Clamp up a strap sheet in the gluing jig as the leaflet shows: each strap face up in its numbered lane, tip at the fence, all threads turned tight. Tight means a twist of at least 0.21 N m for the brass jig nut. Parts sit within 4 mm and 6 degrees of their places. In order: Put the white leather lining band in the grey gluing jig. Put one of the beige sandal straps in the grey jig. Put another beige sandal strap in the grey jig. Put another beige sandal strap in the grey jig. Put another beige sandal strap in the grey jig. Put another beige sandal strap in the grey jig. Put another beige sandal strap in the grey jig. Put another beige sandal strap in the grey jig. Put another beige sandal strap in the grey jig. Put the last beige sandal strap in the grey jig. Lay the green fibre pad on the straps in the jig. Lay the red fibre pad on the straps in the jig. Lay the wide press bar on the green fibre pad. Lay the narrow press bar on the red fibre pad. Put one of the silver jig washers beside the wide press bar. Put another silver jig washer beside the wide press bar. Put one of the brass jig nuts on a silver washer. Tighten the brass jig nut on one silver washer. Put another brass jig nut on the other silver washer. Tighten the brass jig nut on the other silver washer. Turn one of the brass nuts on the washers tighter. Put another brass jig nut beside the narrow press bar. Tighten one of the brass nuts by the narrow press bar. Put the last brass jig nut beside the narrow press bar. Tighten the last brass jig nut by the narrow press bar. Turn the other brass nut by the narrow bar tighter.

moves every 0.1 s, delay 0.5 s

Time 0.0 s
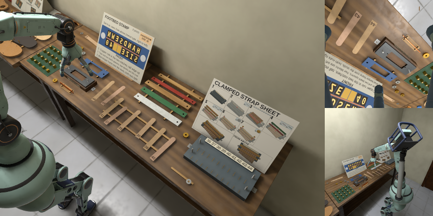C553 R392721481499600499412500548142t500418647i571541647m429541647e350623414

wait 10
B501499499
B503495498
B505490496
B507485493
B510481491
B512476490
B514473488
B516470486
B517467485
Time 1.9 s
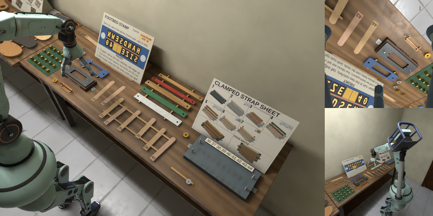C553 R396721481499600499413500549142t500418647i571541647m429541647e355623413

B518464484
B518464484
B518463483
B518463483
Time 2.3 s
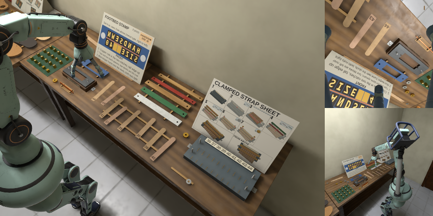C553 R411721478499600499414500552142t500418647i571541647m429541647e369623412

B519464483
B518465484
B517467485
B516469487
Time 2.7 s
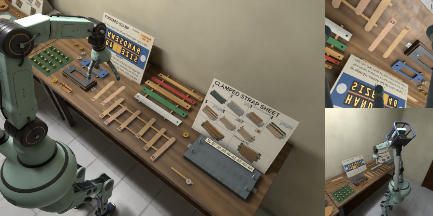C553 R433721474499600499417500556142t500418647i571541647m429541647e387623410

B514473488
B512477489
B510481491
B507485493
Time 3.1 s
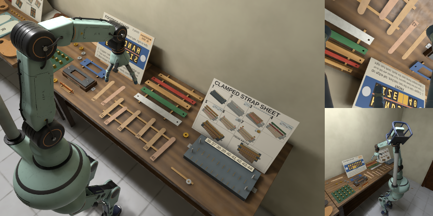C553 R455721468499600499420500560142t500418647i571541647m429541647e406623407

B505490495
B503495498
hold
hold
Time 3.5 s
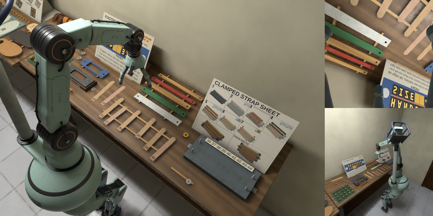C553 R470721463499600500422500563142t500418647i571541647m429541647e418623404

hold
hold
hold
hold
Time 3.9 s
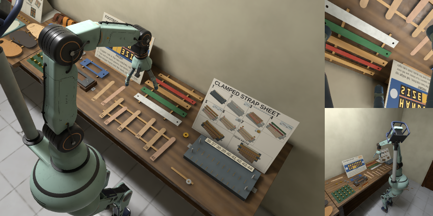C553 R475721461499600500423500564142t500418647i571541647m429541647e421623403

hold
R504500501t500512500i490494500m510494500
R507499502500501500500
R509499502500502500500t500511500i491495500m509495500
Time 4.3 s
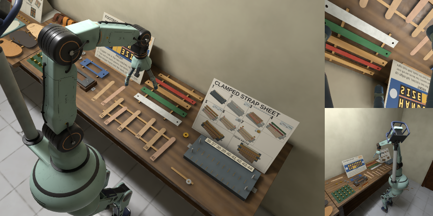C553 R475721462499600499423500564142t500418647i571541647m429541647e421623403

R509500502500503500500t500507499i491495499m509495499
R512502503500507500500t500506500i491495500m509495500
R516503504500511500500t500505500i491495500m509495500
R519504504500514500500t500506500i490494500m510494500
R519506505500516500500t500507500i490494500m510494500
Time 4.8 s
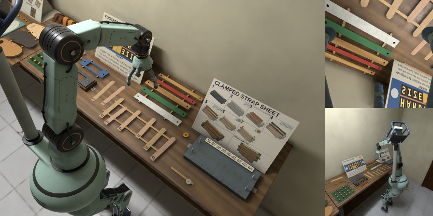C553 R477720462499600500424500565126t500429647i562535647m438535647e422623404

R515511504500518499500t500508500i490494500m510494500
R512516503501520499500t500508500i490494499m510494499
R509519502501521499500t500508500i490494494m510494494
R507521502500521500500t500508500i490494491m510494491
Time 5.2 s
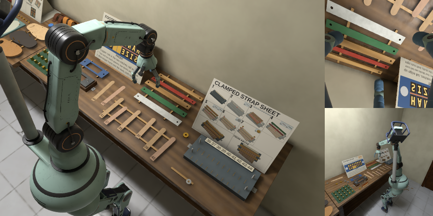C553 R483721463499600499432500574107t500436647i552530647m448530647e427625408

R505523501500521500500t500508500i495497494m505497494
R504524501500522500500t500511495i497499496m503499496
R501524500500522500500t500512491
R500524500501521500500t500508499i491495496m509495496
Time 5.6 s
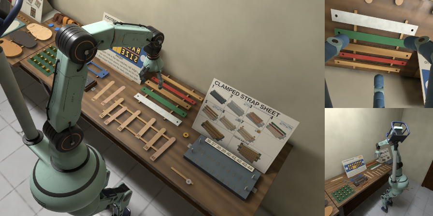C553 R489727465499600500456500590082t500446647i540523646m460523646e432628411

R500524501501521499500t500500501i500500499m500500499
R500524500500522499500t500503498i499499500m501499500
R500525500500522500500t500511494i492495497m508495497
R500524500500521500500t500501496i503501501m497501501
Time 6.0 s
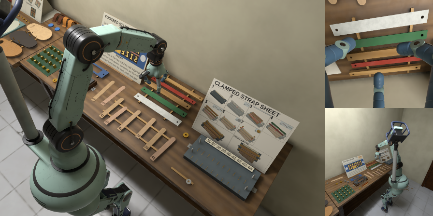C553 R491737465499600500488500599061t500457644i532518639m468518639e436632415

R500524500500520500500t500498498
R500523500501519500500
R500523500501516500500
R500522500500514500500i501501500m499501500
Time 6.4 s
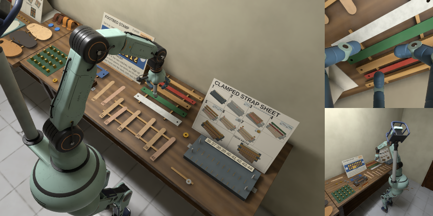C553 R491748465500600500521500598053t500463641i529517637m471517637e440635418

R500521501500512500500
R500519500500510500500
R500514500500506499500
R500511500
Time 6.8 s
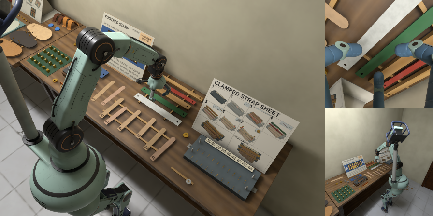C553 R491758465500600500549500587056t500464638i531517638m469517638e443639422

R500509500
R500508500
hold
R500501500
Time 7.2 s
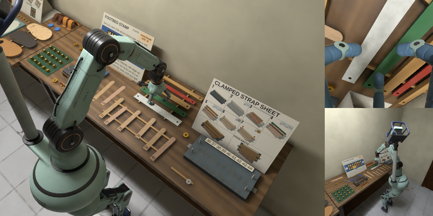C553 R491767465500600500563501577057t500464638i532518638m468518638e446642425

hold
hold
R500507500
R501515500
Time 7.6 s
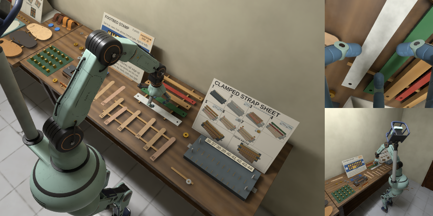C553 R491771466500600500564500577057t500464638i532518638m468518638e448644426

R501518500
R501518501
R500515501
R500511500
R500507500
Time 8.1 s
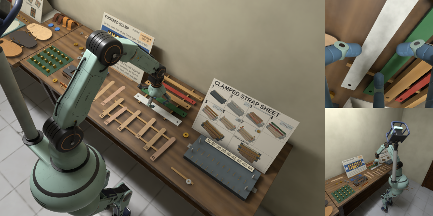C553 R491773465500600500564500577057t500464638i532518638m468518638e449645427

R500506500
hold
hold
hold
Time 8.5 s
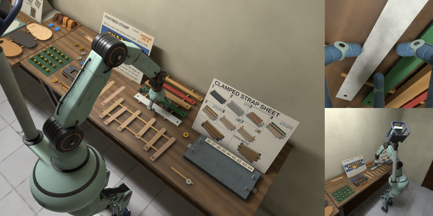C553 R492780466500600500564500577057t500464638i532518638m468518638e451649429

Rt500502498i495497495m505497495
Rt500505495i491495495m509495495
Rt500508496i499500500m501500500
Rt500502500i499500501m501500501
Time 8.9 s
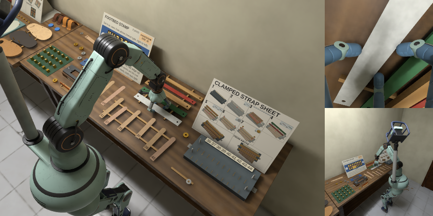C553 R492782466500600500564500577057t500464638i532518638m468518638e452650430

Rt500501499i500499499m500499499
hold
R500501500
Ri499499499m501499499
hold
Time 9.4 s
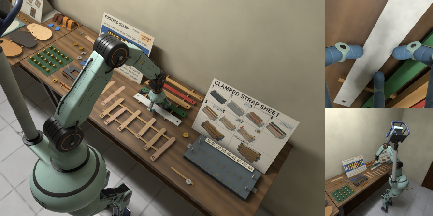C553 R492782466500600500564500577046t500469634i526516635m473516635e452650430

R500499500m501499499
R500496500
R500492500
R500489499
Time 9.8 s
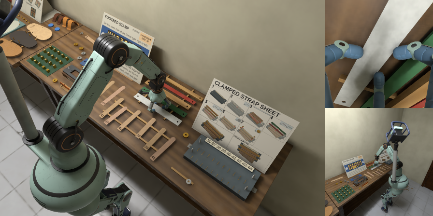C553 R492782466500600500564500577047t500467634i527516634m473516634e452650430

R500488499
R500486500
R500483500
R501471498
R505461494
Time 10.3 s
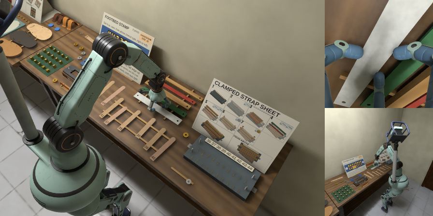C553 R492779466500600500564500577047t500467634i526516634m473516634e451648429

R516464481
R528475467
R536487459
R539495456
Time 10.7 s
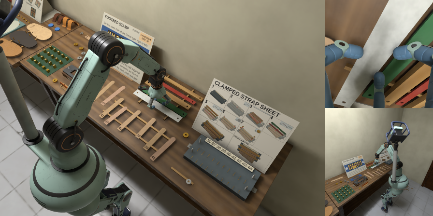C553 R492770465500600500564500577047t500467634i526516634m473516634e447643425

R539499456
R538500455
R539501455
R539500455t500503498i498498498m502498498
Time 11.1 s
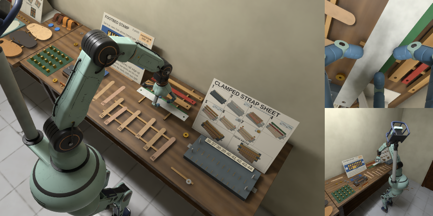C553 R503759453500600500564500577047t500467634i526516634m473516634e448638416

R539500455
R539500456
R538500456
R538500455
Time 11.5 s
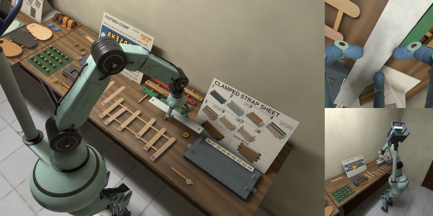C553 R520758433500600501564500577047t500467634i526516634m473516634e456641409

R538500455
R538500456
R538500456
R538501456
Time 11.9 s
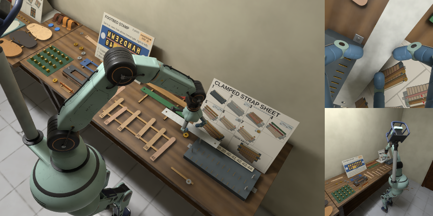C553 R537758414500600501564500577046t500467633i526516633m474516633e466647401

R537503458
R533505462499501500500
R522510475
R510513489
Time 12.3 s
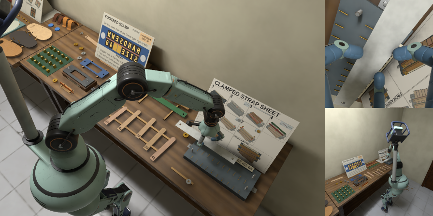C553 R554758394499600501564500577046t500467633i526516633m474516633e476656392

R503509496
R501503499
R500500500500500499500
R500500501
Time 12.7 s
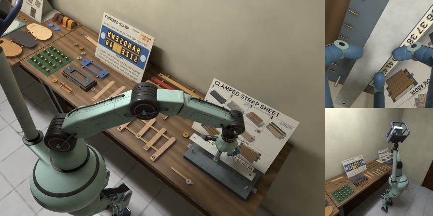C553 R567761378499600500564501577046t500467633i526516633m474516632e485670383

hold
hold
hold
hold
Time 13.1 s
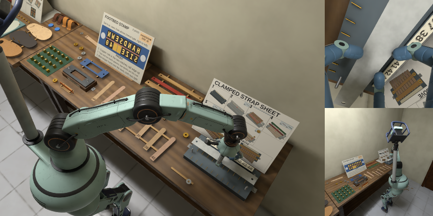C553 R568763377500600500564500577046t500467633i526516633m474516632e486672382

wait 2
R506501506
R511502513
R513504516
R513505515501499500500
R508507510
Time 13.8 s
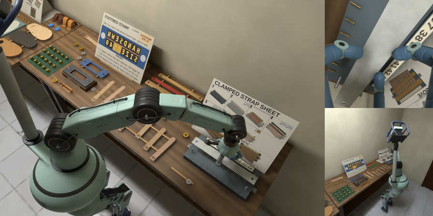C553 R568763378500600500564500577046t500467633i526516633m474516632e486672382

R503508504
R501507500
R500508499
R500508500
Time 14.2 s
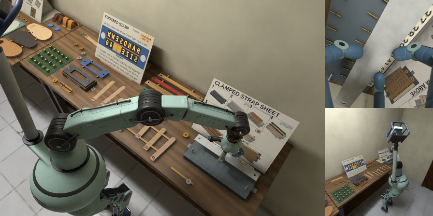C553 R573765384500600501564500577046t500467633i526516633m474516632e489680384

R500507500
R500504500
hold
hold
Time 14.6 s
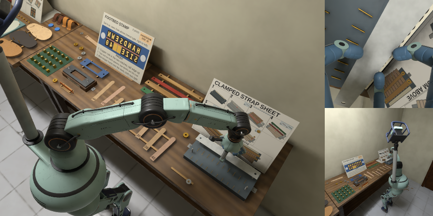C553 R574768385500600501564500577046t500467633i526516633m474516632e490683385

hold
R500505500
R500511500
R500513500
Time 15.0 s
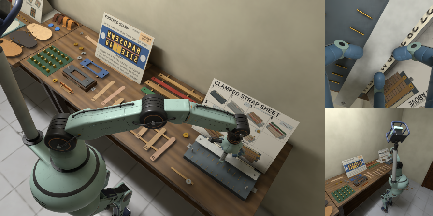C553 R574770385500600501564499577046t500467633i526516633m474516632e490683385

R500512500
R500510500
R500507500
hold
hold
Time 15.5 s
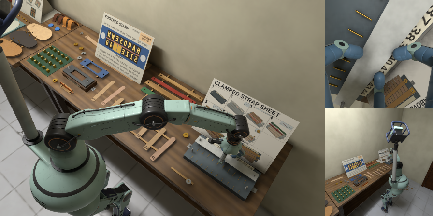C553 R574774385500600501564499577046t500467633i526516632m474516632e491685385

hold
Rt500504499
R500499500t500502501i502500502m499500502
R500498500t500498504i505502504m496502504
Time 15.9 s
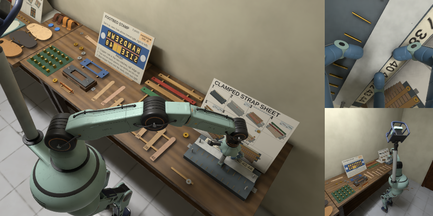C553 R574777385500600501564499577046t500467633i526516632m474516632e491687385

R500498500t500496504i506502505m494502505
R500498500i505502504m495502504
R500499500i504502503m496502503
Ri503502502m497502502
Ri503502502m497502502
hold
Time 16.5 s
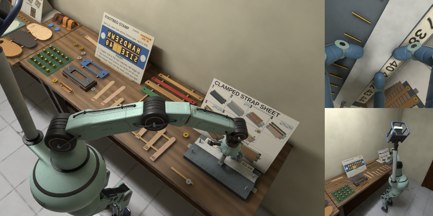C553 R574776385500600501564499577049t500467636i528517635m472517635e491686385

hold
Rm497501501
hold
hold
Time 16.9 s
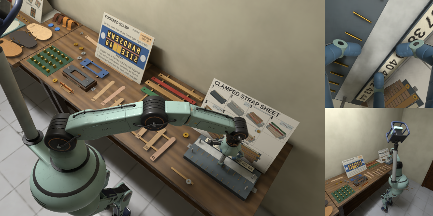C553 R574776385500600501564499577056t500464638i531518638m469518638e491686385

R500494500t500504496i497498495m504498495
R500486501t500505495i496498495
R498475501i496498495m505498495
R493469503500498500500t500504500i494497499m506497499
R476473511500493500500t500498502i499500499m501500499
R458482519500486500500t500501500i498499499m502499499
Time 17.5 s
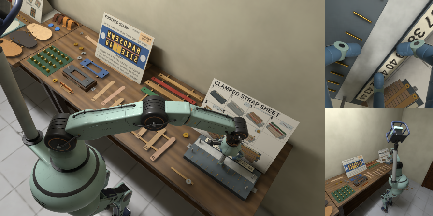C553 R574775385500600501564499577058t500463638i532518638m468518638e491686385

R448490523499480500500t500499499i502501499m498501499
R446497524499476501500
R447501524500474501500t500500499
R448501524500473501500
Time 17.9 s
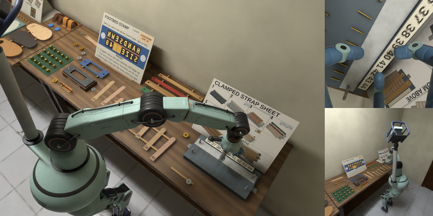C553 R572764386500600501562499579045t500469634i526515634m474515634e486673387

R447500525499473501500
R447500524499474501500
R447500524500474501500
R447500524500474501500
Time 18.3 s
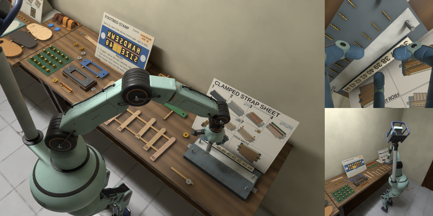C553 R549761396501600501534499594047t500468633i527516633m473516633e472652393

R447500524499474501500
R447501524499473501500
R447501524500473501500
R447500524500474501500
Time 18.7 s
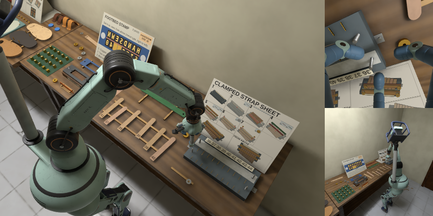C553 R526761406501600500494500600047t500468633i528516633m473516633e458639399

R447501524500475501500
R449505523500476501500
R456516520501482501500
R467526516501488501500
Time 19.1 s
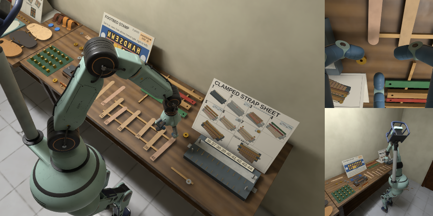C553 R502761417501600499454501589047t500468633i528516633m473516633e445632403

R483528509
R495522503
R500512500
R500504500500500500500
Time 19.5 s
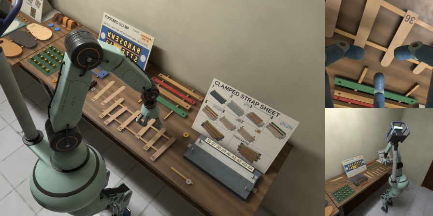C553 R480763427501600499425501566047t500468633i528516633m473516633e435628406

R500500500
hold
R501501500
R501507500
